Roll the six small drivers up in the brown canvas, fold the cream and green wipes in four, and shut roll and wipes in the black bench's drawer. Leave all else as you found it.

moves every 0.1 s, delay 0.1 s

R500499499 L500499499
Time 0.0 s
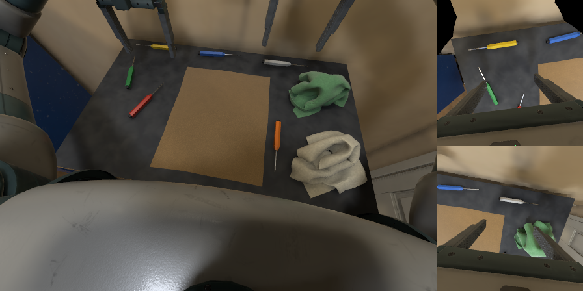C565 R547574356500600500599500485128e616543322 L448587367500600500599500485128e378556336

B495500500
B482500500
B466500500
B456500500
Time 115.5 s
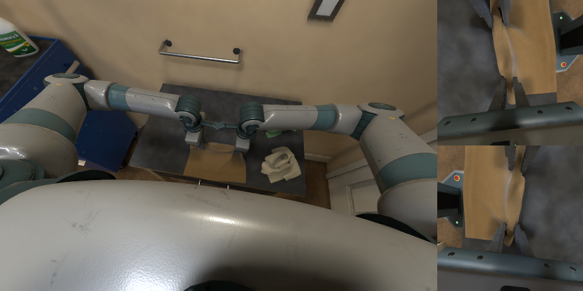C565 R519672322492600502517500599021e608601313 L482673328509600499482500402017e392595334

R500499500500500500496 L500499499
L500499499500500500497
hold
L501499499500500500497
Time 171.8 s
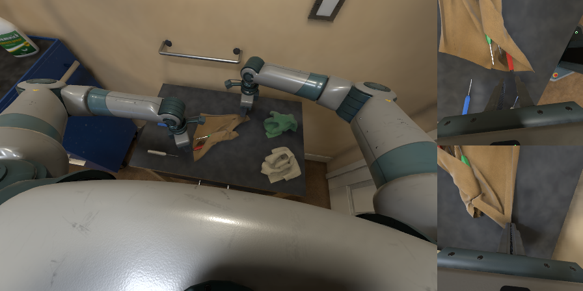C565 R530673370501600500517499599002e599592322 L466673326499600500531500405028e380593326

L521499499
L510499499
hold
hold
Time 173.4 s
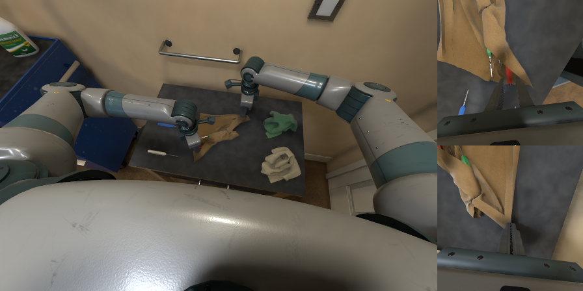C565 R530673370501600500517499599002e599592322 L473676326500600500537500407028e389599329

L501507499
L500506499
L500506499
L500505499
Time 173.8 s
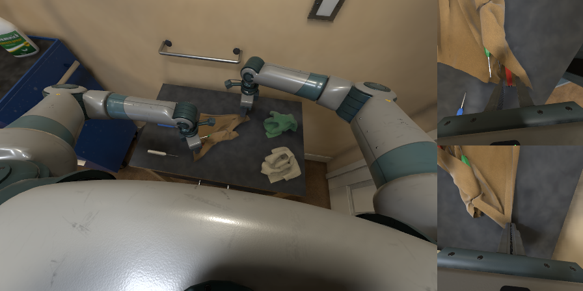C565 R530673370501600500517499599002e599592322 L473679326500600500537500407028e389600328

hold
L501501499
hold
hold
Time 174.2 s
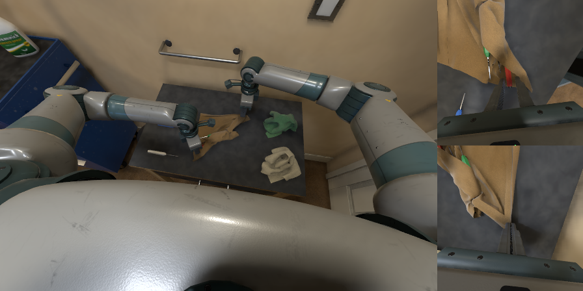C565 R530673370501600500517499599002e599592322 L473680326500600500537500407028e389601328

hold
L500499499500500500495
hold
hold
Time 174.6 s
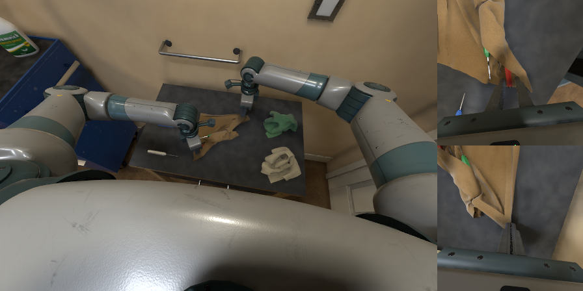C565 R530673370501600500517499599002e599592322 L473680326500600500537500407023e389601328

L500499499500501501495
L497499498
L493499497500500501495
L488498495
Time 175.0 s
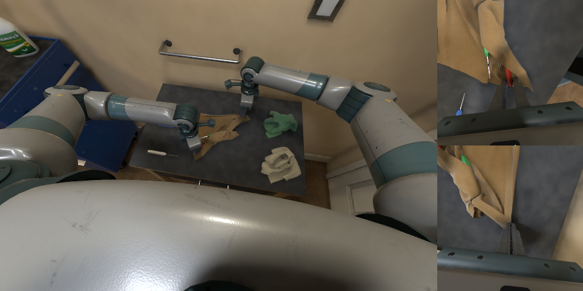C565 R530673370501600500517499599002e599592322 L472680326500600500536500407015e388601328

L484498493501500500495
L482499491
L480499491500500500495
L481499491
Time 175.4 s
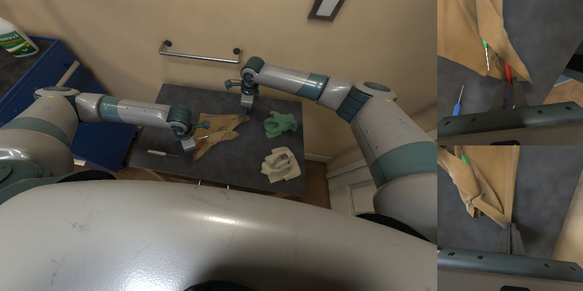C565 R530673370501600500517499599002e599592322 L467680324500600500536500407014e385600326

L481499492
L481499492
L480498491
L480498491
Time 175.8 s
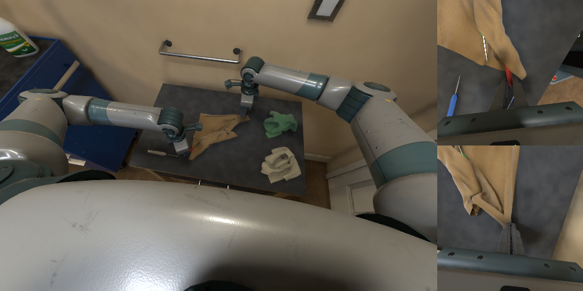C565 R530673370500600500517500599002e599592322 L461680322500600500536500407014e378598322

L480499491
L481499491
L482499492e484490490
L485499493e486491492
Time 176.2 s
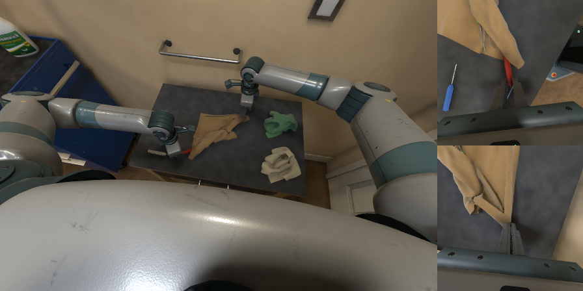C565 R530673370501600500517499598002e599592322 L453680319500600500536500407014e370595316

L489498495
L493499496
hold
hold
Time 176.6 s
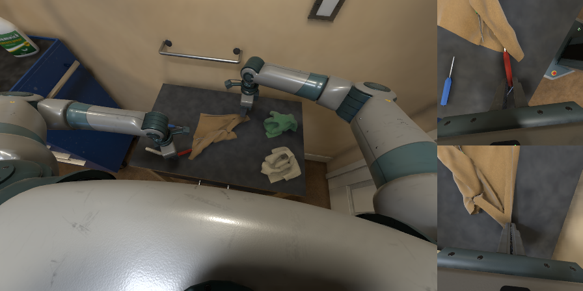C565 R530673370501600500517499599002e599592322 L450680318500600500536500407014e368593315

hold
hold
L498493498
L495488498
L487484498
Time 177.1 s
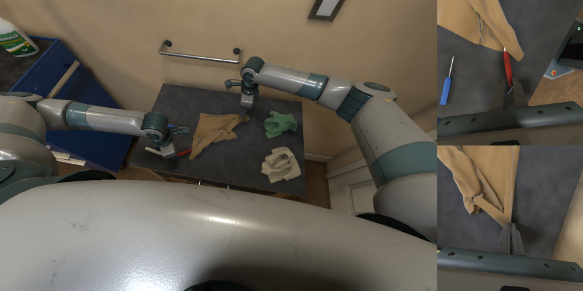C565 R530673370501600500517499599002e599592322 L449679317500600500536500407014e367592314

L478485499500501500500
L470488502500502500500
L465492505500503500500
L463495510500506500500
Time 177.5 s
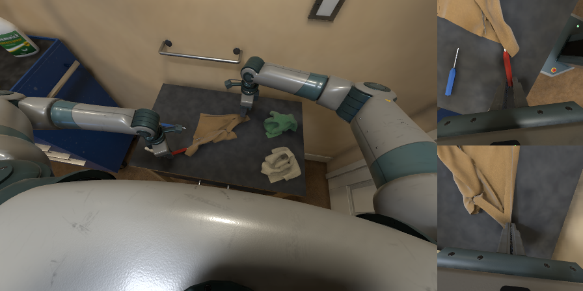C565 R530673370501600500517499599002e599592322 L442675318500600500535500406014e359585308

L465496515501509500500
L472497522501513500500
L480498526501516500500
L486498529500517500500
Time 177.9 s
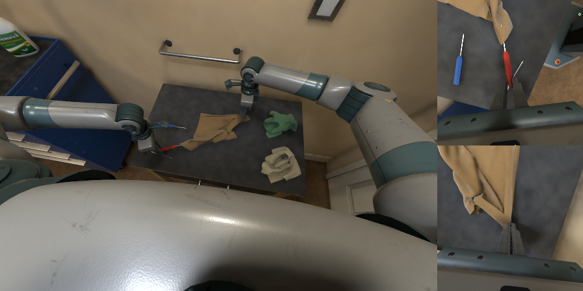C565 R530673370501600500517499599002e599592322 L431674323500600500524500403014e353578303

L488498530500518500500
L488498530501518500500
L488499530501519500500
L488500530501518500500e503492508
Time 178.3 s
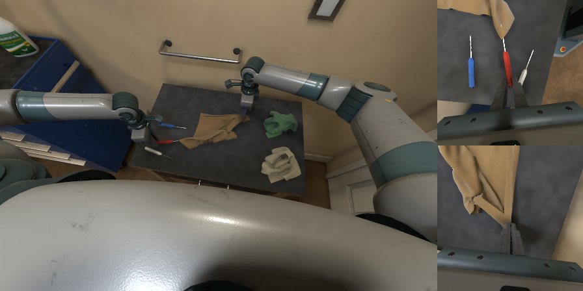C565 R530673370501600500517499599002e599592322 L426674332500600500506500400014e352576303

L489502529501517501500
L492509522501513501500
L496516514
L499517508
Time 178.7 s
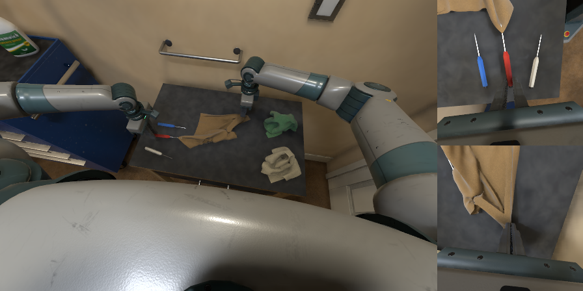C565 R530673370501600500517499599002e599592322 L422675343500600500485500401014e354574306

L501514504500501500509
L501508501
L500504499500500500514
hold
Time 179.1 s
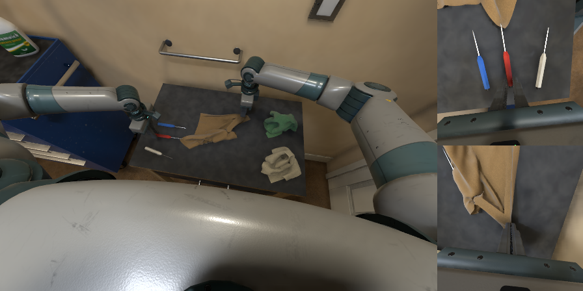C565 R530673370501600500517499599002e599592322 L422680344500600500483500401015e355576307

L501498499
L501489499
L503479498
L514472492
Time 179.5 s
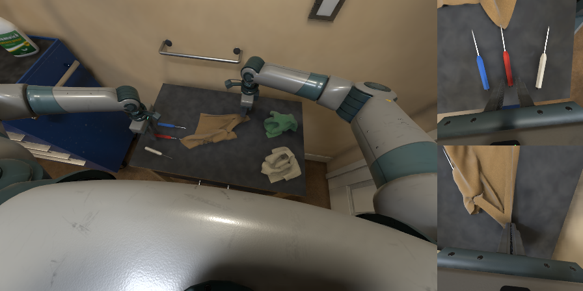C565 R530673370501600500517499599002e599592322 L422679344500600500483500401028e355575307

L528471485
L543476478
L552482473
L557487469e531517532
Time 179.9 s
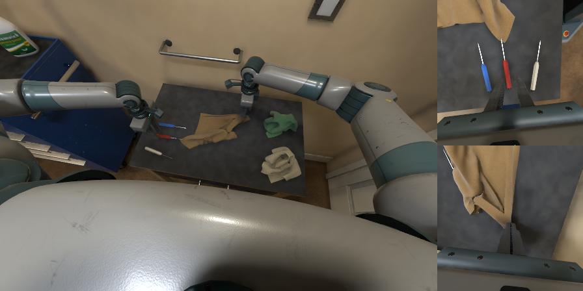C565 R530673370501600500517499599002e599592322 L432670340500600501483501401028e358576311

L557489469e534517534
L548490474
L537492479
L522495487
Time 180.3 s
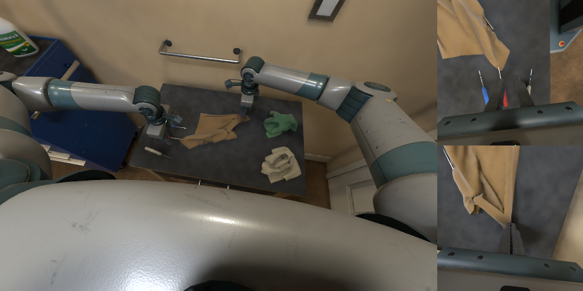C565 R530673370501600500517500598002e599592322 L449667330500600501483501401028e368581321

hold
L504499497
hold
hold
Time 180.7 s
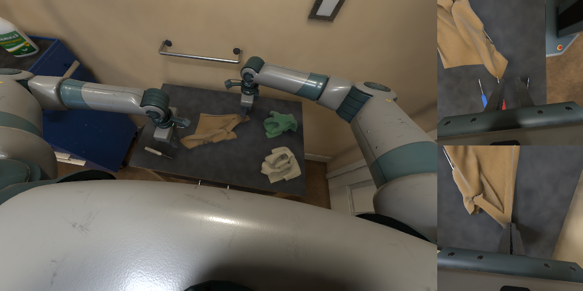C565 R530673370501600500517499599002e599592322 L454666328500600500483500401028e371583323

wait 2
L512510509
L522521517
L526527519
L522527516500501500500
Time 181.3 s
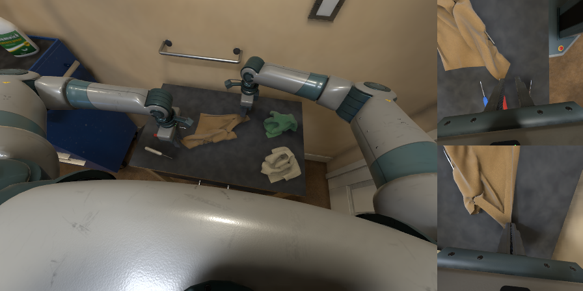C565 R530673370501600501517499599002e599592322 L458670332500600500483500401028e376586327

L513525509
L506522503
L502515500
hold
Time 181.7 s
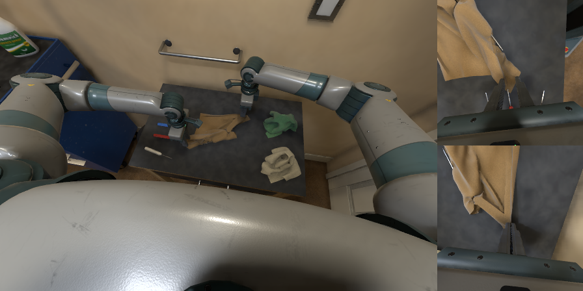C565 R530673370501600500517500599002e599592322 L462678335500600500482500402028e380590327

hold
hold
hold
hold
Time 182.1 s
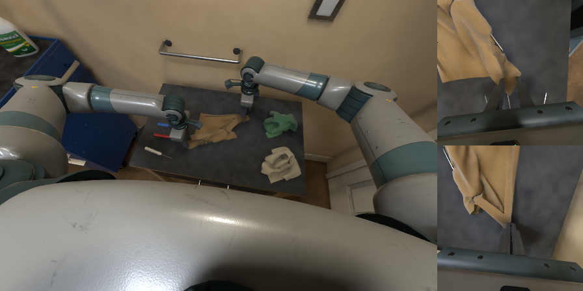C565 R530673370501600500517499599002e599592322 L462680335500600500482500402028e380591327

L500500499
L500501499
L500502499
L500502499
L500502499
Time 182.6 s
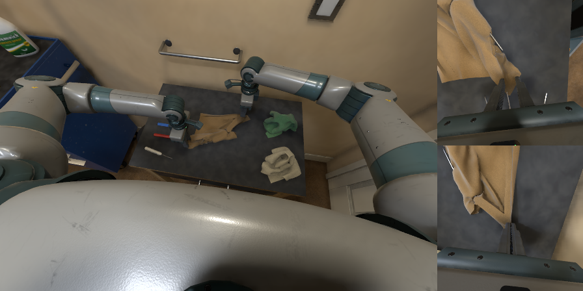C565 R530673370501600500517499599002e599592322 L462681335500600500482500402028e380591327

L500502499500500500497
hold
hold
hold
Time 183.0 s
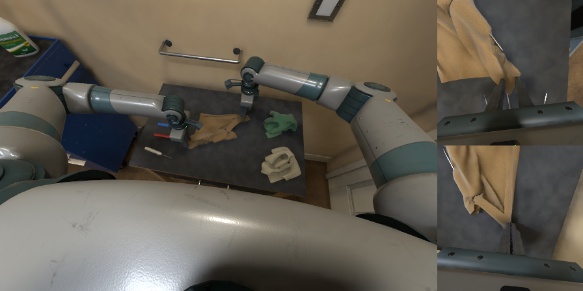C565 R530673370501600500517499599002e599592322 L462681335500600500482500402026e380591327

L500501499500500500496
hold
L500501499500500500497
hold
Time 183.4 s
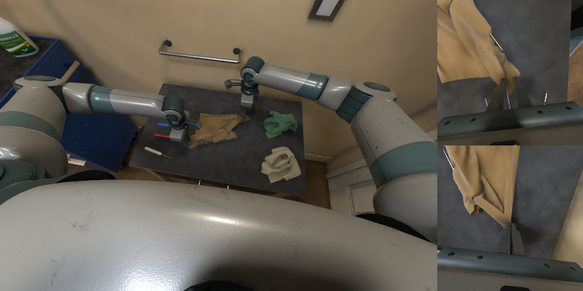C565 R530673370501600500517499599002e599592322 L462681335500600500482500402021e380591327

L500501499500500500496
hold
L500501499500499500497
hold
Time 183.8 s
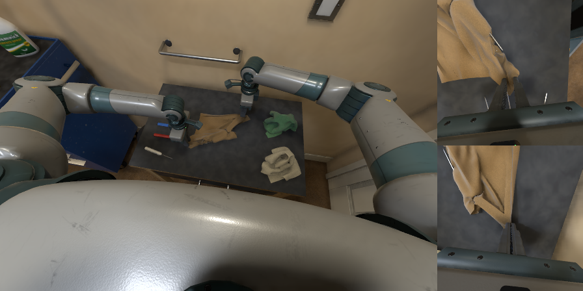C565 R530673370501600500517499599002e599592322 L462681335500600500482500402015e380591327

L500502499500500500496
hold
L500501499500500501497
hold
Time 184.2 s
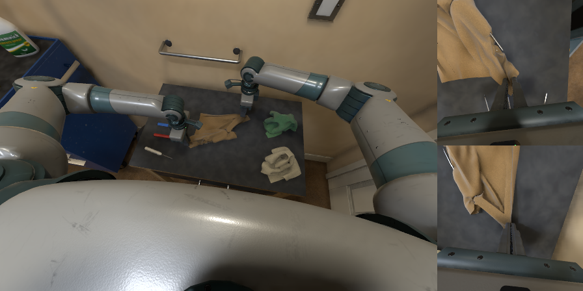C565 R530673370501600500517499599002e599592322 L462681335501600500483500402008e380591327

L500502499500500500497
L500502499500500500500
L500501498500500500497
hold
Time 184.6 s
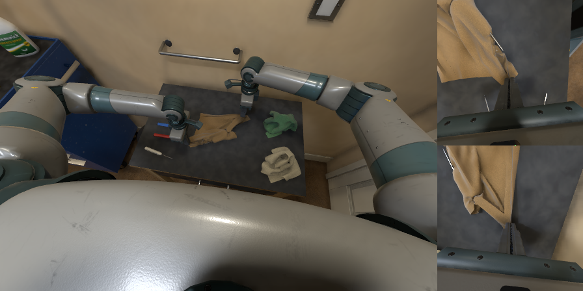C565 R530673370501600500517499599002e599592322 L462681335500600500483500402002e380591327

hold
L500502499500500500505
hold
hold
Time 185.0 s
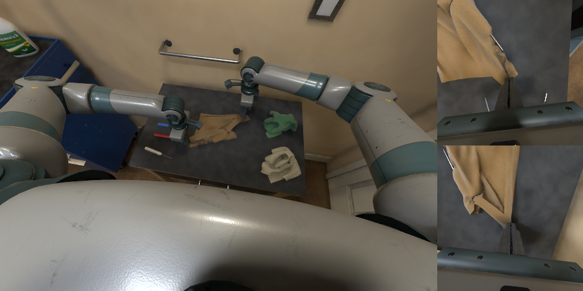C565 R530673370501600500517499599002e599592322 L462681335500600500483500402002e380591327

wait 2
L501496497
L501490496
L501481494
L502474492
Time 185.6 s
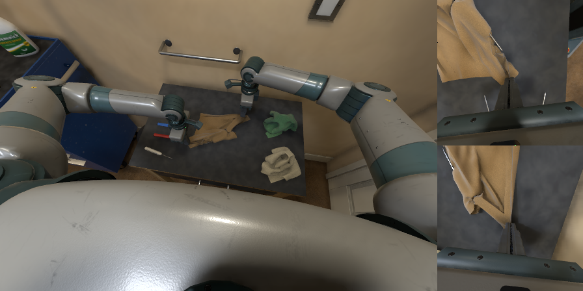C565 R530673370501600500517500599002e599592322 L462678334500600500483500402002e380591327

L503474486500500501500
L503478480
L504483475
L504487472
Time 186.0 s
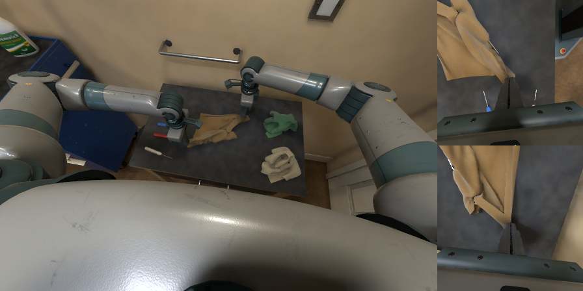C565 R530673370501600500517499599002e599592322 L463671329500600500483500401002e379589328

L504490475
L503493480
L502496488
hold
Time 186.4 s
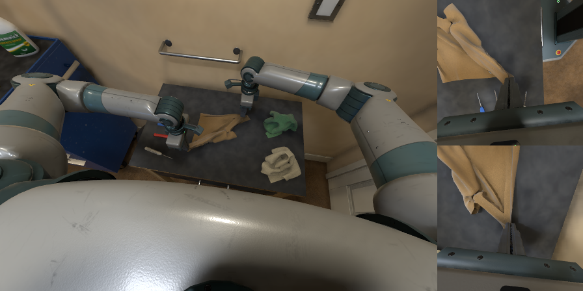C565 R530673370501600500517500599002e599592322 L464668322500600500483500402002e380590328

hold
hold
hold
L500499498
L500499496
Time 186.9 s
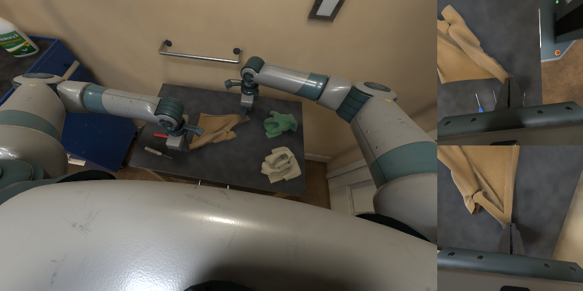C565 R530673370501600500517500599002e599592322 L464668322500600500483500402002e380590328

L499500494
L499500493
L499500492
L499500492
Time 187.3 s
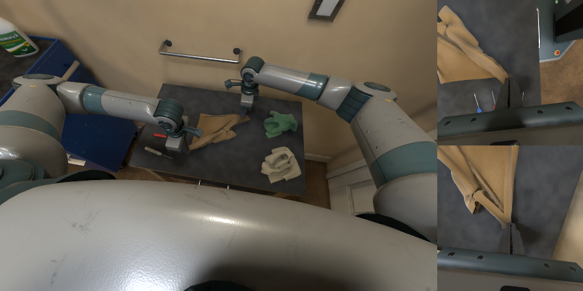C565 R530673370500600500517500599002e599592322 L464668320500600500483500401002e380590328

L499501492
L498501492
L498501492
L498500491
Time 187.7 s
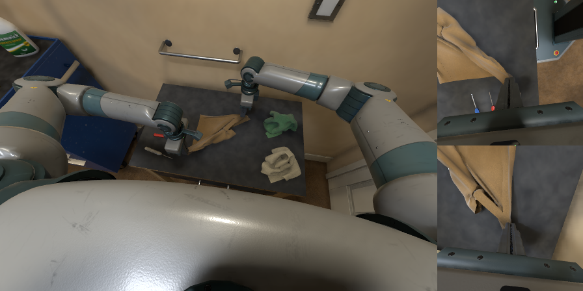C565 R530673370500600500517500599002e599592322 L463669318500600500483500401002e380592327

L499500491
L499500491
L498500492
R501499499500500500500 L501499500500500500500
